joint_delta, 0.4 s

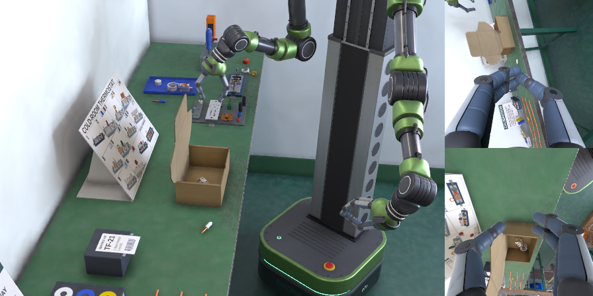R joints 9 -18 134 -20 -75 -143, 408 -301 1012, 15 4 -99, -70 71 -8, 45, tips 0 -31 145, 12 31 147, -12 30 147. L joints 36 49 27 24 -85 -130, 615 420 979, 8 -90 -43, 10 43 -90, 0, tips 0 3 144, 12 -5 146, -12 -5 146. Torso joints 739. Base. Camera 1848 1057 2068, -62 -56 -54, -67 74 0

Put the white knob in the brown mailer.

R732493485582547388501t500500500i500500500m500500500 L500500499500500500501t500500500i500502500m500502500 B500500500
